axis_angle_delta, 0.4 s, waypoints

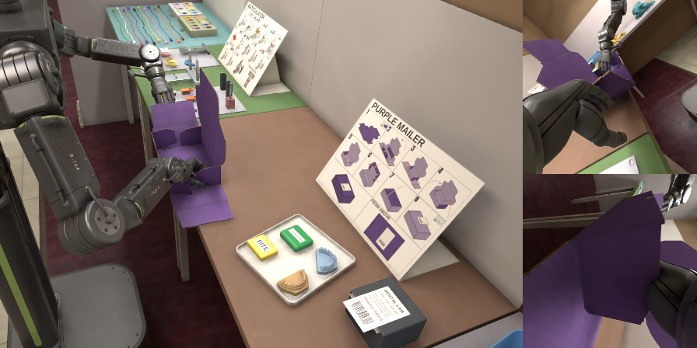R 439 -102 16, 68 -4 -74, 9 100 3, 0, tips 13 32 104, 18 42 104, 3 43 105, -10 43 102, -24 43 92. L 410 270 67, 2 -30 -95, -7 95 -30, 48, tips 12 -9 105, 17 -69 105, 4 -69 105, -10 -70 102, -23 -72 92. Base. Camera 164 -1087 807, 35 73 -59, 92 -39 6

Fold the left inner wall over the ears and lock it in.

right position: -0.1 -0.1 -0.7; rotation: -0.16 0.97 -0.16 0.3; thumb: 0.3 2.1 -1.0; index: -0.1 -0.8 -0.3; middle: 0.1 -0.5 -0.2; ring: 0.0 -0.2 -0.1; little: 0.0 -0.1 0.0
left position: 0.1 -6.7 4.1; rotation: -0.97 -0.06 -0.23 6.6; gripper: 4.9; thumb: 0.0 0.1 0.0; index: 0.0 0.0 0.0; middle: 0.0 0.0 0.0; ring: 0.0 0.0 0.0; little: 0.0 0.0 0.1
base: 0.0 0.0 0.0
